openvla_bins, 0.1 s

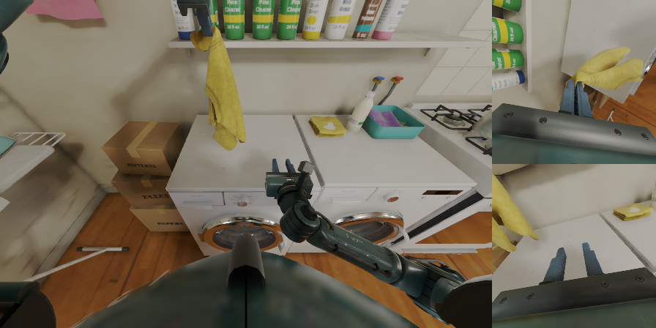R 108 -2 502, 0 -58 82, 100 1 1, 30. L -83 -293 351, 0 10 100, -2 100 -10, 3. Base. Head 0 45. Camera 1358, 0 -71 -71

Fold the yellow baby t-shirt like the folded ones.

128 128 128 128 128 128 69 128 128 128 128 128 128 0 128 128 128 128 128
